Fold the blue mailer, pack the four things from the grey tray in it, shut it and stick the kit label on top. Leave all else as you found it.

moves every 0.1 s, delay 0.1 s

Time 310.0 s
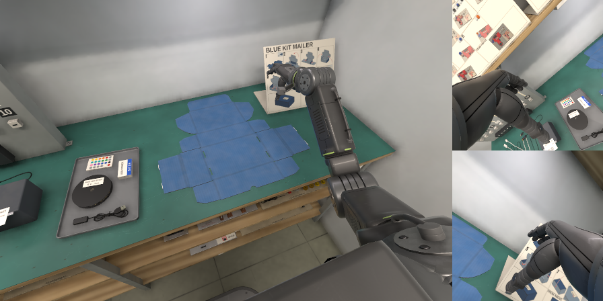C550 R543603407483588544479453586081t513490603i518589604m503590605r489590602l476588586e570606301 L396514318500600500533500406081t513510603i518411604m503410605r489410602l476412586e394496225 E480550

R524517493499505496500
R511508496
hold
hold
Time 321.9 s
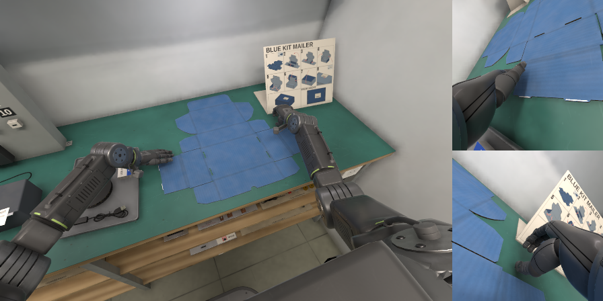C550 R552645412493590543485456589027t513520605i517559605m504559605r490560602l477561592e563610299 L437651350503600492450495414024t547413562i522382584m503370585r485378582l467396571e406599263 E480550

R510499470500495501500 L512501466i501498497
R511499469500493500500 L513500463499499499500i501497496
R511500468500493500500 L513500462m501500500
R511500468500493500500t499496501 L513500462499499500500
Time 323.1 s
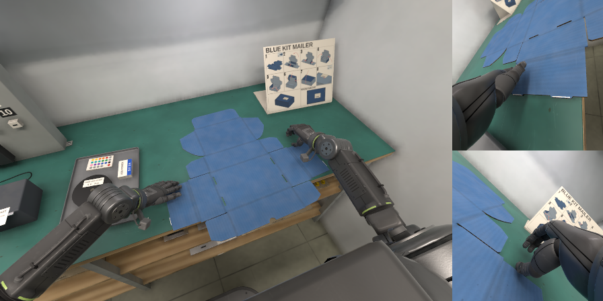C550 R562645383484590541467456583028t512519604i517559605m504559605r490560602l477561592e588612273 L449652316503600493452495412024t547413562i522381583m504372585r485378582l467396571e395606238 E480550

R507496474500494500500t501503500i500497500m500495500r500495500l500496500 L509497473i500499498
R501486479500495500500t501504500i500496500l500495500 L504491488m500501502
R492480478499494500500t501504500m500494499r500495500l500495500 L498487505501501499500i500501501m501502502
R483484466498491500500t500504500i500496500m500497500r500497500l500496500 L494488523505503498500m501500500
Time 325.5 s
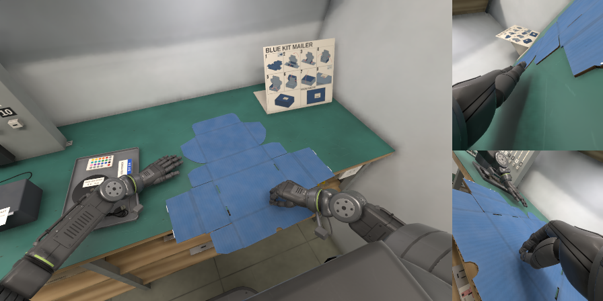C550 R534644318468593514426465558000t512537603i518544605m504542605r490542602l477543592e605598237 L446657346524591533437540433024t547413562i522380581m503372586r485378582l467396571e401607249 E480550

R502511501
R501513501
R501511501i499498499
R500509500t500502500
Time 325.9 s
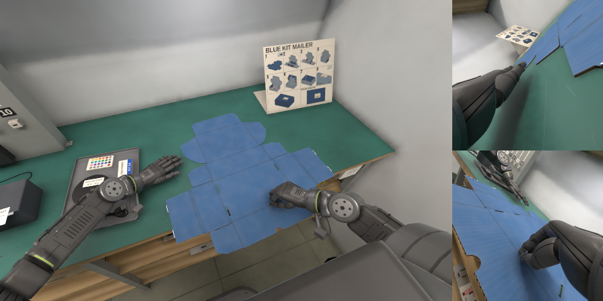C550 R535647318467593514426465557000t512537603i519544606m504542604r490542602l477543592e605599238 L446657346524591533437540433024t547413562i522380581m503372586r485378582l467396571e401607249 E480550

R500509499t502516493i498490495m500496498 L501500500
Rt505530482i498482491m500492496 L510500506
Rt507536474i498478487m501489494 L521500513
Rt508533476i498477487 L532500521500499500500
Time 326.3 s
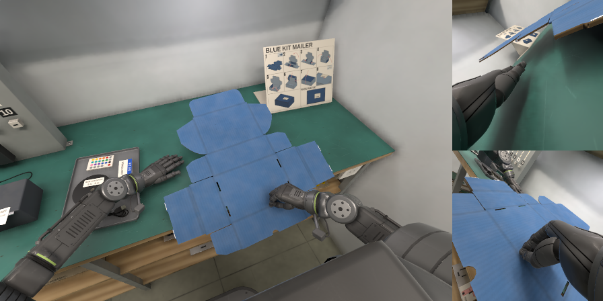C550 R535649318468593514426465557000t511543601i518543605m502542604r490542602l477543592e604600239 L447657347524591533437540433024t547413562i522380581m503372586r485378582l467396571e402607250 E480550

Ri498478487m503490494 L539499525
Rt507524481i498482489m502492495 L543499528
Rt506520485i499485491m502493496 L544499528
Rt504509494i500491494m501498499 L539499525
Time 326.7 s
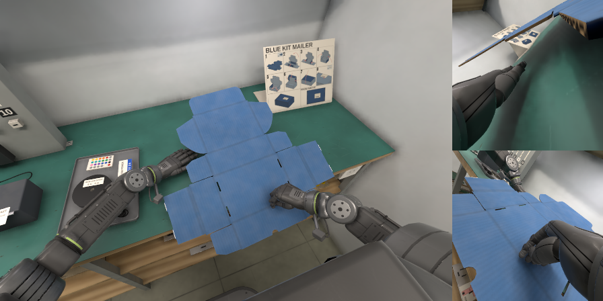C550 R535649318468593515426465557000t511554596i517536602m503538602r490542602l477543592e604600239 L460657356524591533438540433024t547413562i522380581m503372586r485378582l467396571e410607258 E480550

R500500500t502502500i501496497m501500500 L532500520
R499492502t501494505i502500499m500502501 L521500512
R498483505500499501500t499486509i502505501m500504503 L511500506
R496480510502497506500t497484508i500507501m499504502
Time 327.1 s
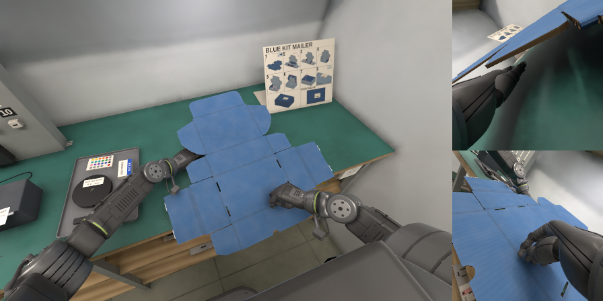C550 R534648319467593514426465557000t513553598i520537601m504539602r490541602l477543592e604599239 L470657362523591533438540433024t547413562i522380581m503372586r485378582l467396571e420607265 E480550

R494484515504494512500
R493491520505493517500t497488505i501502501
R493496523506492520500t497489504m500502502
R492498523507492522500
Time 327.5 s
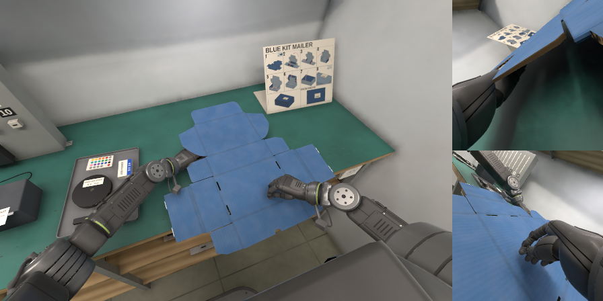C550 R533644324455588515427454551000t512550601i520541602m503539603r490542602l477543592e604600242 L470657362523591533438540433024t547413562i522380581m503372586r485378582l467396571e421606266 E480550

R492498523507492522500t497488504i501501501
R492501520507493520500m500503501
R494505516506494516500
R496512509504496510500t496488503
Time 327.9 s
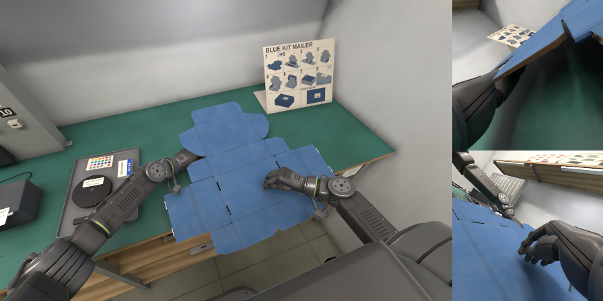C550 R530643331434574516437434541000t513548602i521541603m503538603r490542602l477543592e594612246 L470657362523591533438540433024t547413562i522380581m503372586r485378582l467396571e421606266 E480550

R498515503 L499498501
R499513499501500502500 L499494511501502497500
Rt496492503i501500500m500502501 L500487519502504494500
Rl500496500 L504475513502508490500
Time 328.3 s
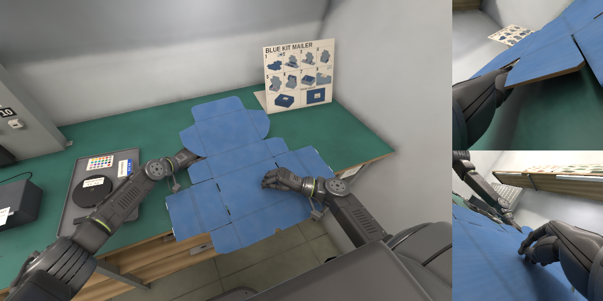C550 R529646334429568517441428537000t513548601i521541602m503540603r490543602l477543592e588616250 L470657364525591533438541433024t547413562i522380581m503372586r485378582l467396571e422606267 E480550

Ri501500501m500500501 L509463499502509488500
Rr500498499 L513457483502510488500e480500491
L515457471500511488500
L518464463497511489500
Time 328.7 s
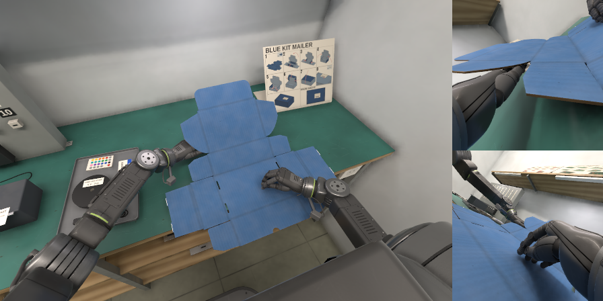C550 R529646333429568518441428537000t513548601i522540603m503541603r489544603l477540592e587617249 L473646364539586533437551441025t546413564i522380582m503372586r485378582l467396571e422605268 E480550

R498506499 L519472457494512490500
L521483454492512491500t503500498
L521493451491512492500
L521503450489510493500t504500498
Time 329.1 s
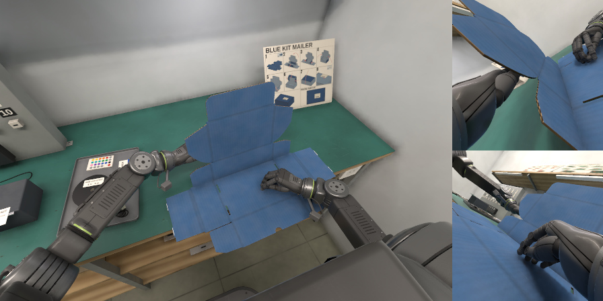C550 R529647333429568517441428537000t513548602i522540603m503540603r489542602l477539592e587617249 L480637350551583522436554445024t543412563i522380582m503372586r485378582l467396571e414606262 E480550

L520511450486508494500e490508482
L518519452483506495500t505501499e492507484
L516524455481505496500t505502500e495506486
L513525463482504497500e499506489
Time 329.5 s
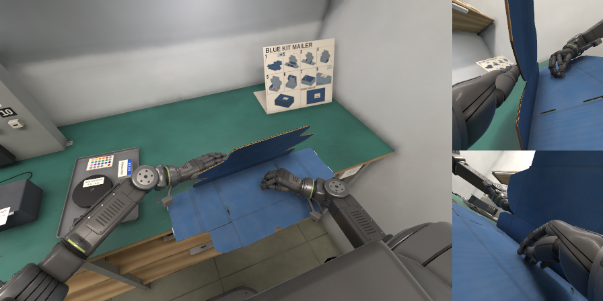C550 R529647333429568517441428537000t513548602i522540603m503540603r489542602l477539592e587617249 L486641334558582504434549442023t545411561i522380582m503372586r485378582l467396571e411609256 E480550

L510522471485503497500t504502501
L506515482t503502502
hold
Lt502502502
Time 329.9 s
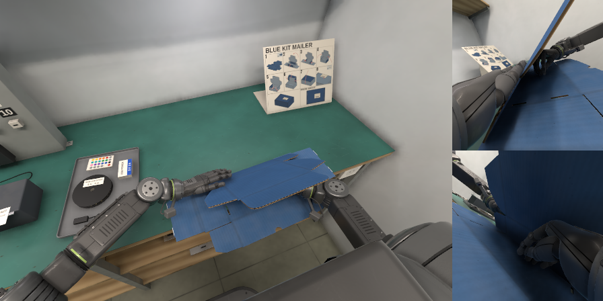C550 R529647333429568517441428537000t513548602i522540603m503540603r489542602l477539592e587617250 L489647324560579490434542437024t548413561i522380582m503372586r485378582l467396571e411611253 E480550

hold
Lt501502502
hold
Lt500501502
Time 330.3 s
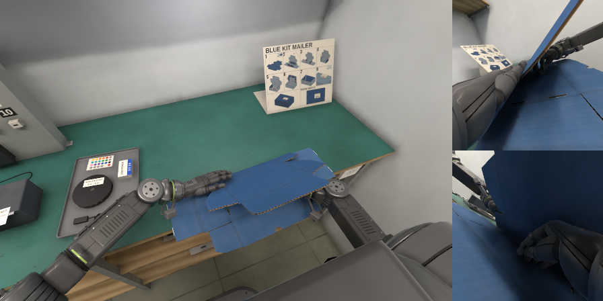C550 R529647333429568517441428537000t513548602i522540603m503540603r489542602l477539592e587617250 L490648324560579489434541437025t548413562i522380582m503372586r485378582l467396571e411611253 E480550

Lt501501502
hold
Lt500501502
hold
Ri499501499
hold
Ri500501500
hold
